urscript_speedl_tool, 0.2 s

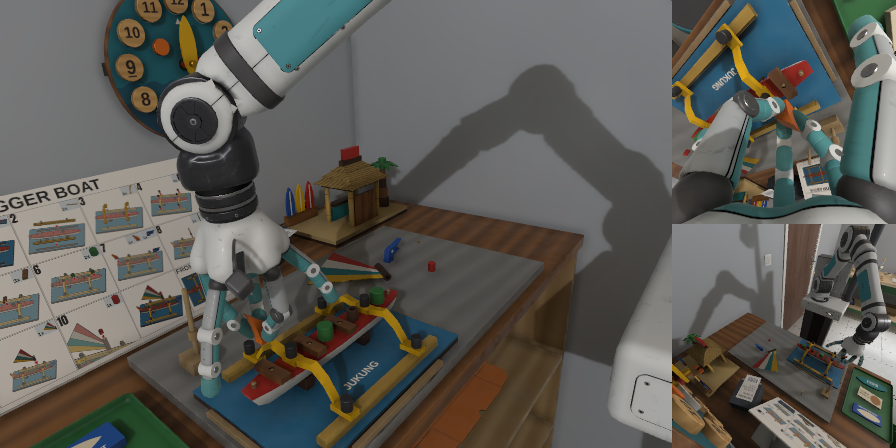R -107 289 453, 7 99 9, -75 -1 67, 8, tips 0 -13 146, 90 -29 145, 7 10 146, -7 10 146, -91 -29 145. Base. Camera 432, -2 35 94, 100 6 0

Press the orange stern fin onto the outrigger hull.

speedl(in_tool([0.111, -0.024, 0.059, 0.00, 0.00, 0.00]), a=5)
rq_move(255)
set_thumb([0.000, 0.000, 0.000])
set_index([0.000, 0.000, 0.000])
set_middle([0.006, -0.005, 0.005])
set_ring([-0.002, -0.004, 0.005])
set_little([0.000, 0.000, 0.000])
set_base([0.000, 0.000, 0.00])
